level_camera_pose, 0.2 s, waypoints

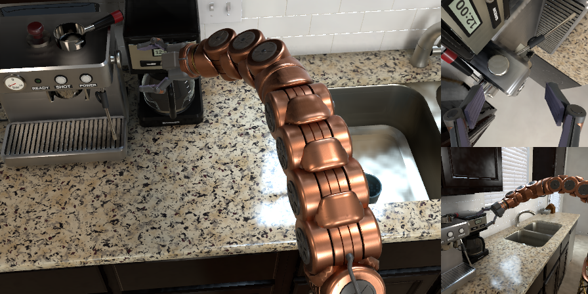R -168 826 872, -82 47 33, 5 64 -77, 78. Camera 1139, 0 78 62, 100 0 0
R458707468418547533505564423078

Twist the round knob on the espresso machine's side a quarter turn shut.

R462706462418548532506563423081
